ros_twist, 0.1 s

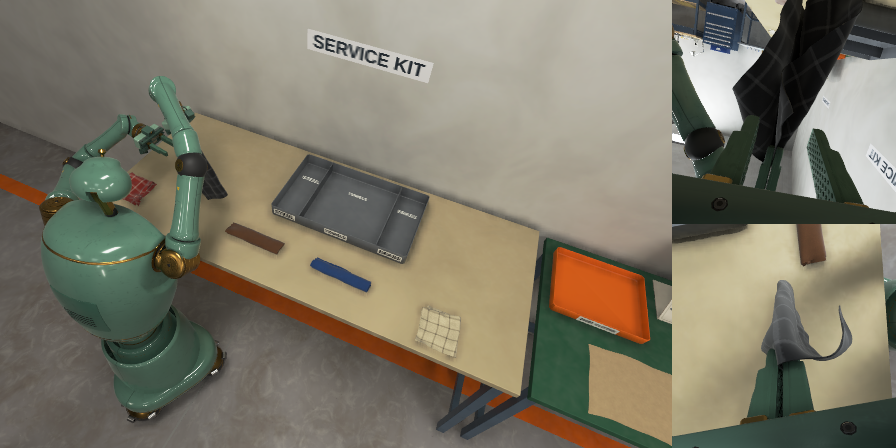R 508 -75 337, 1 -27 -96, -100 -3 0, 2. L 517 50 257, -12 -98 -14, 99 -13 0, 44. Base. Camera -358 -899 1287, 60 17 -78, 35 -93 7

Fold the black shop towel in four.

right_twist: {linear: {x: 0.000, y: 0.000, z: 0.000}, angular: {x: 0.00, y: 0.00, z: 0.00}}
right_gripper: {position: 0.000}
left_twist: {linear: {x: -0.001, y: -0.095, z: 0.000}, angular: {x: -0.05, y: 0.01, z: -0.16}}
left_gripper: {position: 0.044}
cmd_vel: {linear: {x: 0.000, y: 0.000}, angular: {z: 0.00}}
